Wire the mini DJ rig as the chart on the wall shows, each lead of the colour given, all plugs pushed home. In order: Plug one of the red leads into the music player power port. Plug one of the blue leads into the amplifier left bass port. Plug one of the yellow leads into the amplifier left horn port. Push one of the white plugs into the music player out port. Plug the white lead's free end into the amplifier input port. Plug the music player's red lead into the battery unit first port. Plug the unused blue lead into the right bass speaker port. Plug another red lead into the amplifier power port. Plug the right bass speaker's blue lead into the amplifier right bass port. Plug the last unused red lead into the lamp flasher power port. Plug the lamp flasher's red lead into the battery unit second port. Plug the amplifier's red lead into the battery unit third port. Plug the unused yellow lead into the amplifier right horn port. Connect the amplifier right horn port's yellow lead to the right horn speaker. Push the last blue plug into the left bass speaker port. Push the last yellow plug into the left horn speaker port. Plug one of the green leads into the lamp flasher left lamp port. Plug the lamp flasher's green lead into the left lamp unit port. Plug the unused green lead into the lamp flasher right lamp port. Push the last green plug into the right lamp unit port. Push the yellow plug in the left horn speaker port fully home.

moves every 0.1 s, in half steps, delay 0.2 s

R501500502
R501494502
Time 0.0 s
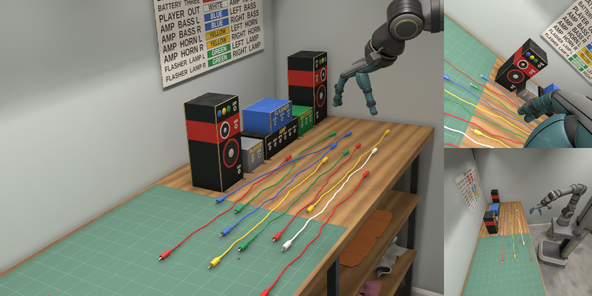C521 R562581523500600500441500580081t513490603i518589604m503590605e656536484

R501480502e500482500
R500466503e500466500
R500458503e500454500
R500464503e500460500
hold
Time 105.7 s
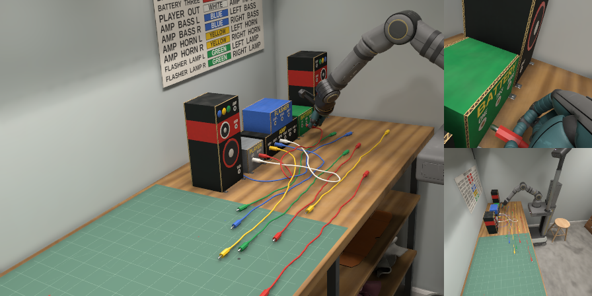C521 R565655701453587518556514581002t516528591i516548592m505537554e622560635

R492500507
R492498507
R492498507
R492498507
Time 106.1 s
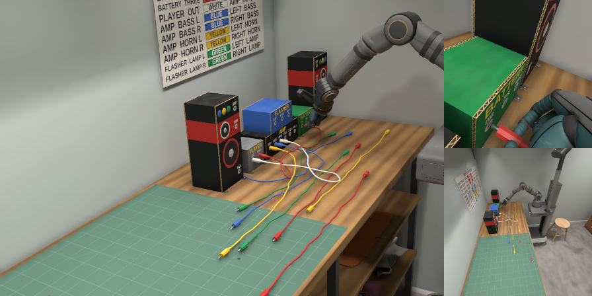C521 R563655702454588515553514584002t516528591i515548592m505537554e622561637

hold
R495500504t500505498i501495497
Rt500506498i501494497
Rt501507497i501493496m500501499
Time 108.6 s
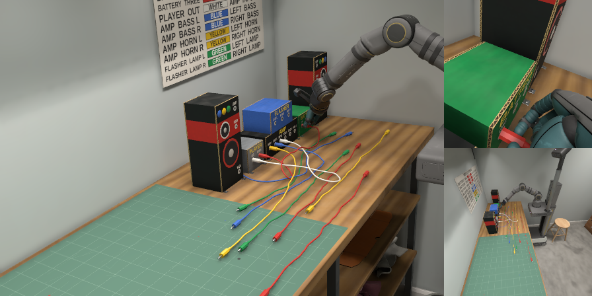C521 R560655704452586516553514584004t514528590i515550592m505538553e621563638

R527462492499494496500t500498500i499503500m500499502
R531460492496486489500t500497500i499505500m500499505
R529460493492476479500m500498506
R530464495492468473500t501498501m500499506
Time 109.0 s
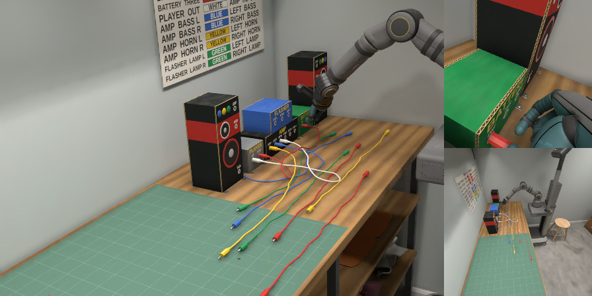C521 R563650703453587515552514585007t514525589i515552592m505538554e624559637

R530466495491464469500m500500505
R532472494492462469500
R533474492492462469500
R533476492494462468500m500500501
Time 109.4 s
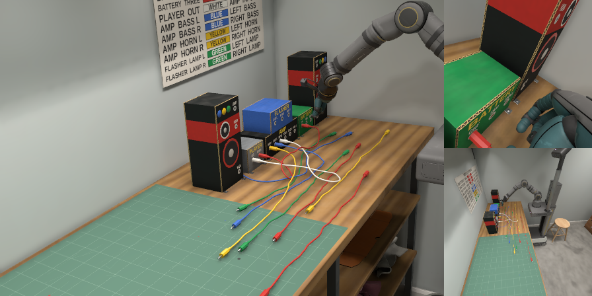C521 R568645701464593504539511591010t515523590i514556592m505536561e630554638

R536478493496462467500
R538482494499462468500
R538486494501462468500
R538488494501462468500
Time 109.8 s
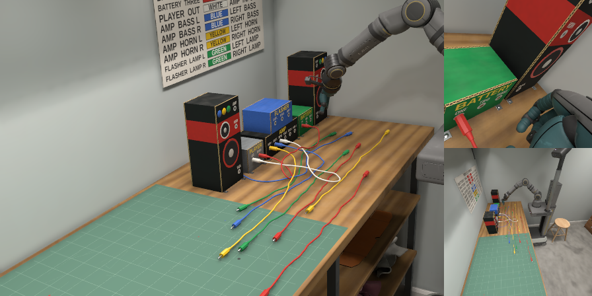C521 R574641700481598496521508598011t515523591i514556592m505536562e635551639

R540492493502462467500e513484489
R540494493505462468500
R540496493508462469500
R540500493508462469500
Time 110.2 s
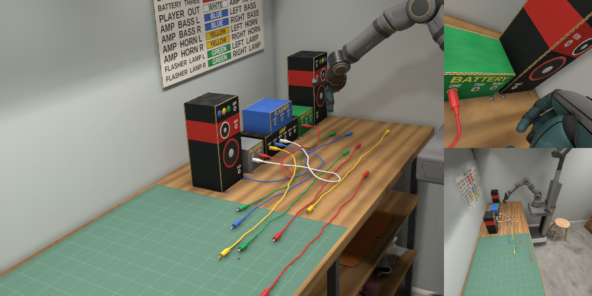C521 R581639699499600495501505600011t515523591i514556592m505536562e638548638

R540502493509464469500
R540508493509464469500
R540512493512462470500
R538518494513462472500
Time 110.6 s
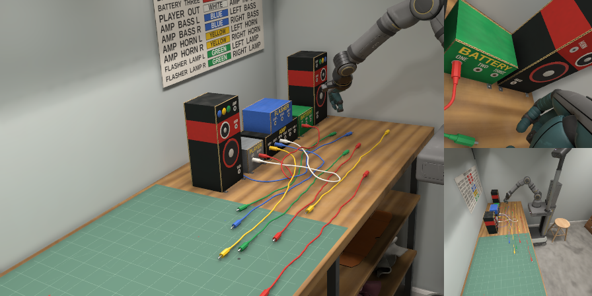C521 R587639698515599500483503599011t515523591i514556592m505536562e639546636

R535524495515462473500
R530530495517464472500
R522536496518464474500
R516540496519464476500
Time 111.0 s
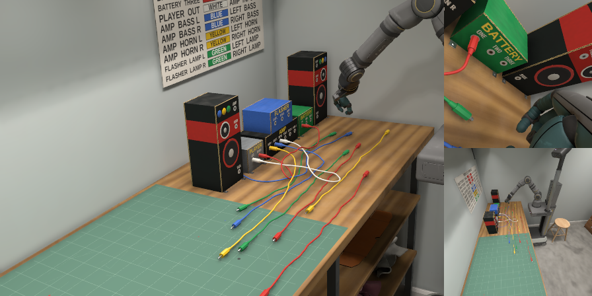C521 R595642697531594513461499592011t515523591i514556592m505536562e640544634

R509540496517466478500
R505530496513476484500
hold
R500506500503494497500
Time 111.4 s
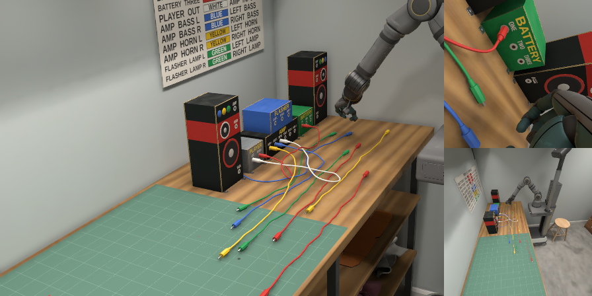C521 R598648697539587529444497583011t515523591i514556592m505536562e637546633

hold
hold
hold
R497518497500498500500
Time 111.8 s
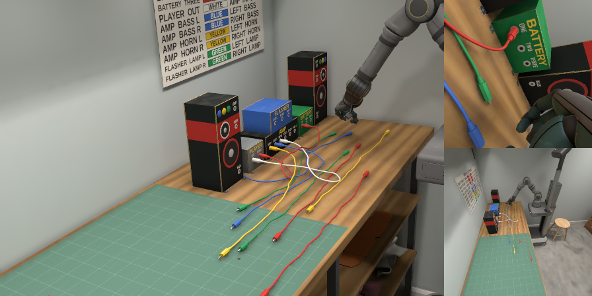C521 R598649697540586533440497580011t515523591i514556592m505536562e635547633

R495536493500494500500
R495556491500492500500
R495564493500492500500
R497558497
R499546498
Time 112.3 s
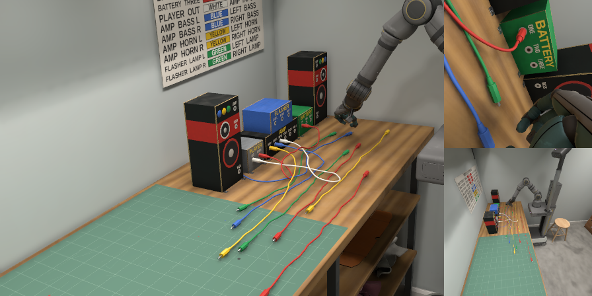C521 R597654696539586534439497579011t515523591i514556592m505536562e634549635

R500528500
hold
hold
hold
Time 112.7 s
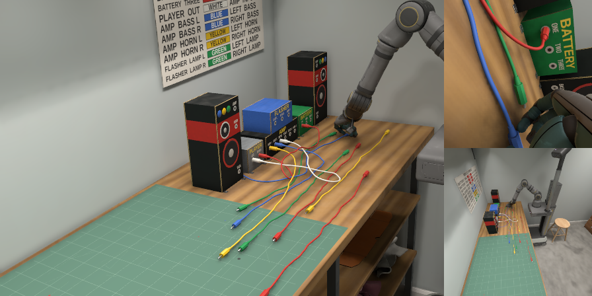C521 R597662696538586535437497578011t514523590i514556592m505536562e630554638

Ri500499500
Rt501504501i501495500
hold
Ri501495500
Rt501503500i501495500
Ri500495500
